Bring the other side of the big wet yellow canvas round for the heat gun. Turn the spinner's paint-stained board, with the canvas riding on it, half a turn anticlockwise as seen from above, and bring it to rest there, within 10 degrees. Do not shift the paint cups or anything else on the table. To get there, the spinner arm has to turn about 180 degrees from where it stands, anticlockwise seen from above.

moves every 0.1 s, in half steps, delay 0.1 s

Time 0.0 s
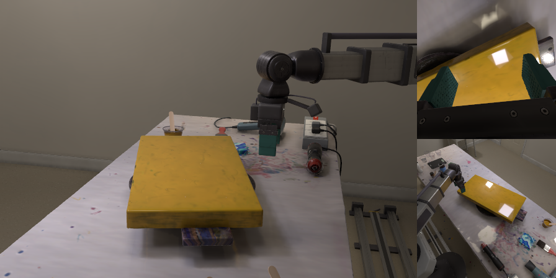C516 R539588535500600500479500402094e562539543

hold
B500496500
B500487500
B501474500
B501461500
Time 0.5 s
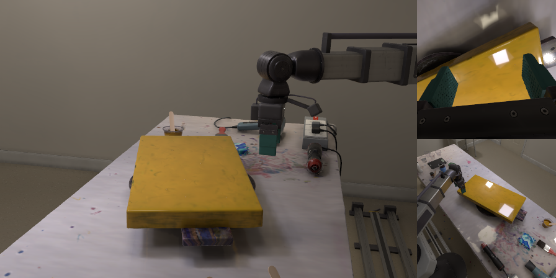C516 R539588538500600501479501402094e563539545

B501450500
B501441499
B501435499
B501433500
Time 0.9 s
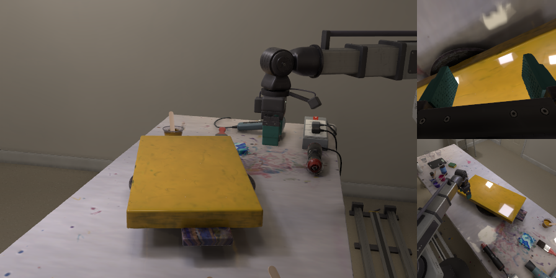C516 R543588559500600500479500402094e566539564

B501434500
B501438500
B501444499
B501453500
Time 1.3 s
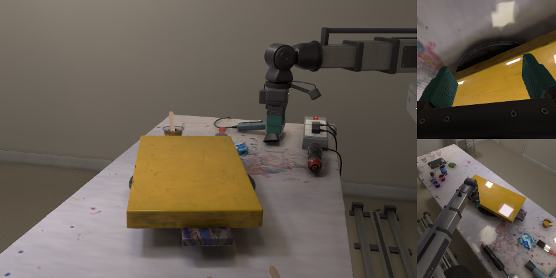C516 R549588586500600500479500402094e572539591

B501464500
B501476500
B500489500
hold
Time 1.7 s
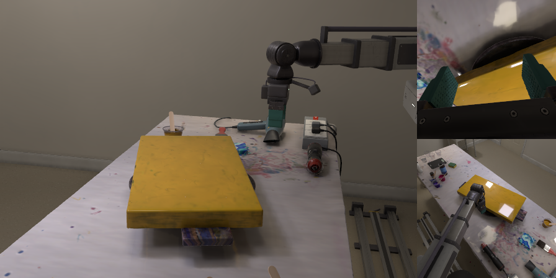C516 R552588600500600500478500402094e575539607

hold
hold
hold
hold
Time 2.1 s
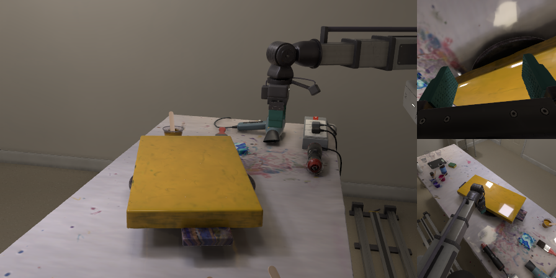C516 R552588599500600500478500402094e575539607

hold
hold
R483500491503512510460
R461498476508526520460
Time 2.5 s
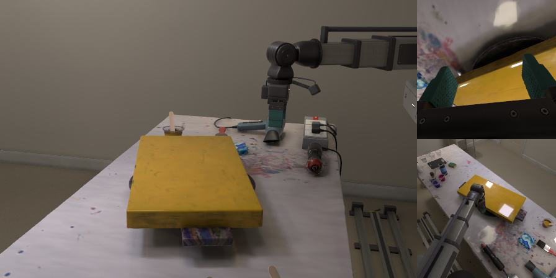C516 R551588599499600500478500402094e575539607

R436494455510542533460
R422488436509552543500
R416482415502558548500
R417478400494560548460
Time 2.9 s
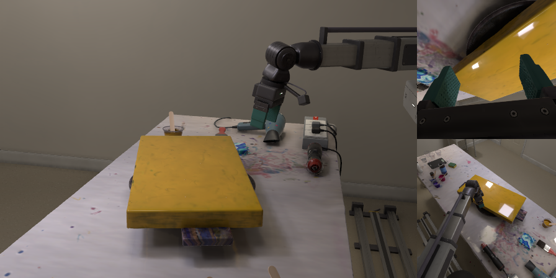C516 R539587589478597510450497413083e573539597

R427478390484558544460
R435478382479554542460
R445480374475550535460
R451482373471546530460
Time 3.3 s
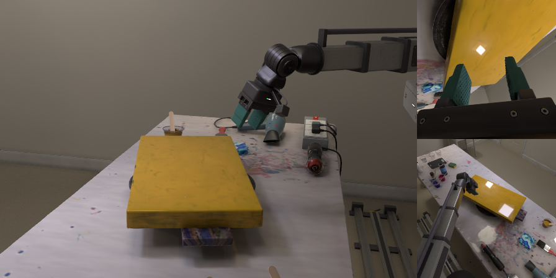C516 R524582567455588514425471440047e568539576

R459486372468544524460
R463488369467542521467
R468490367467540516500
R472492366467538514500
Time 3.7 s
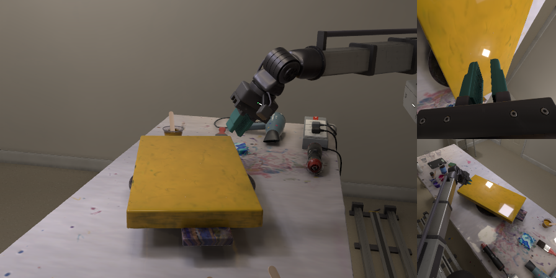C516 R516580541446583511418450473011e563539554

R477494367466536512500
R477496369467534508500
R478498367468532505500
R482498370470530505500
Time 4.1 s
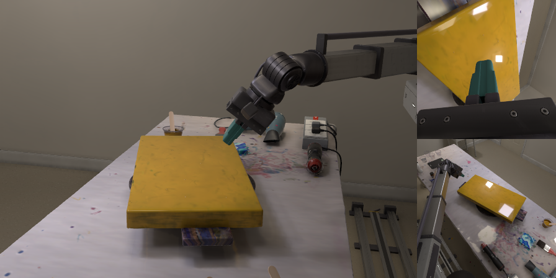C516 R512579515442581506419442507000e559539532

R486498391476524503500
R491498421482518501500
R494500458490510501500
hold
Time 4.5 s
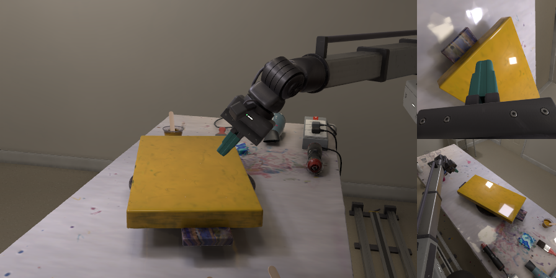C516 R509579495441581503423443529000e555539512

hold
R501500502
R500500500
R500502500
R500512500e501512502
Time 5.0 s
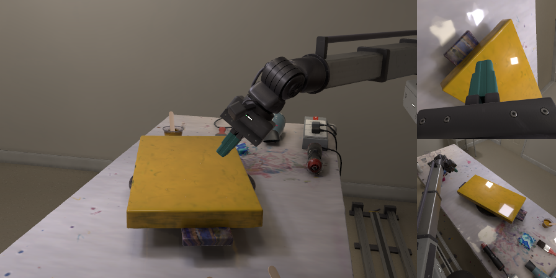C516 R509579495441581503423443529000e555539511

R500524500e501524502
R500538500e501538502
R500548500e498544501
R500560500e494548502
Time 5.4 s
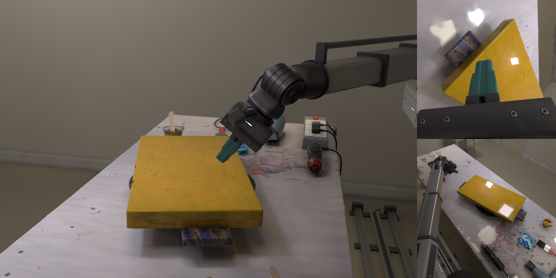C516 R509583494441581503423443529000e555543511

R500562500e494550502
R500562500e494548502
R500558500e498548501
R500558500e498548501
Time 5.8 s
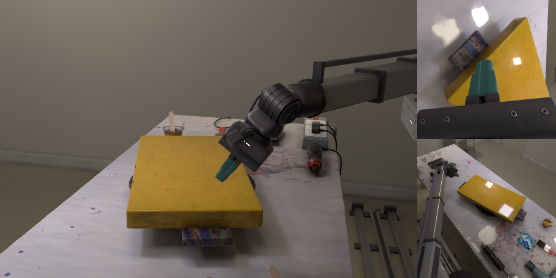C516 R509593495443582503422444529000e554554511

R500556500499500504500e501548502
R500558500e499548502
R500556500e500548500
R500556500e500548500
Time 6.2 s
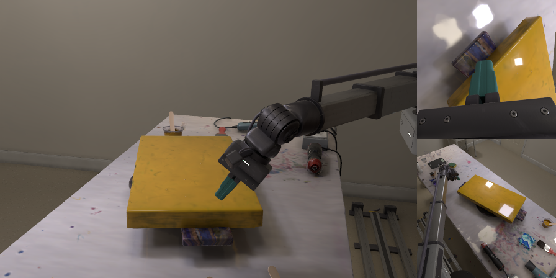C516 R509603495443582503422444529000e554563511

R500556500e500548500
R500558500e498548501
R500558500e498548501
R500552500e502548499
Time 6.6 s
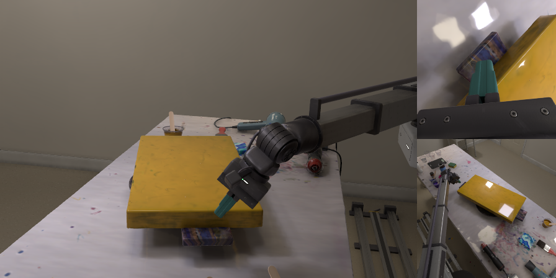C516 R509613495442582503422444529000e554573511

R500542500e506546500
R500526500e504528501
hold
hold
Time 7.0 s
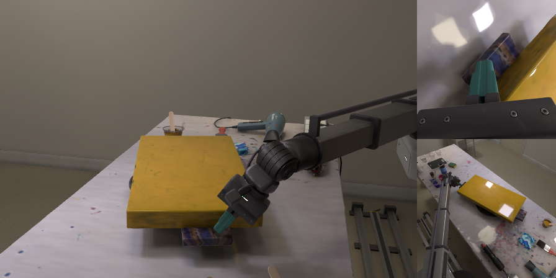C516 R509622495441581503423443529000e555582511

hold
hold
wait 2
R500502500
R500504500
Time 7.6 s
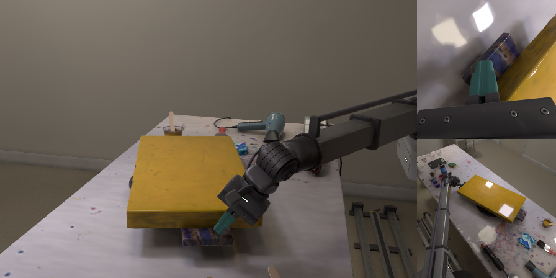C516 R509622495441581503423443529000e555582511

R500506500
R500508500
R500508500
R500510500
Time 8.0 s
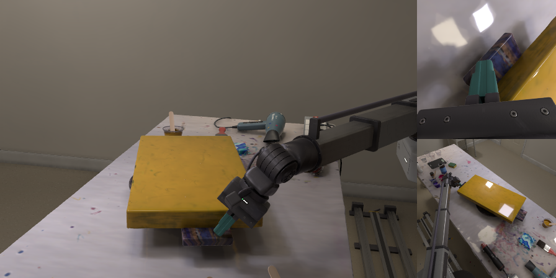C516 R509623495441581503423443529000e555583511

R500510500
R500510500
R500510500
R498500501e500498500
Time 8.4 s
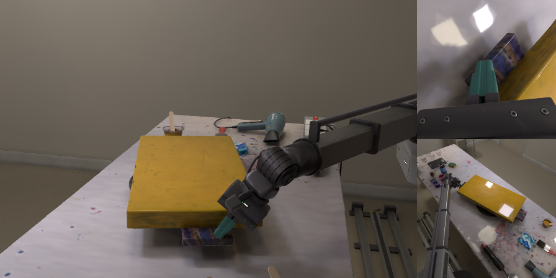C516 R509624495441581503423443529000e555585511

hold
hold
hold
hold
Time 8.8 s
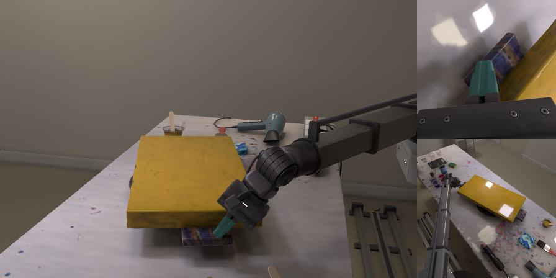C516 R509624495441581503423443529000e555585511

R511502501
R525502505498500499500
R541502511
R550502514496502499500
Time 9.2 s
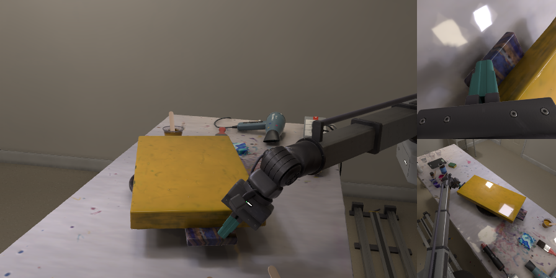C516 R512624496441581502423443530000e557585512

R565500522496502499500
R578500529494502500500
R591500539494502500500
R601502551494502500500
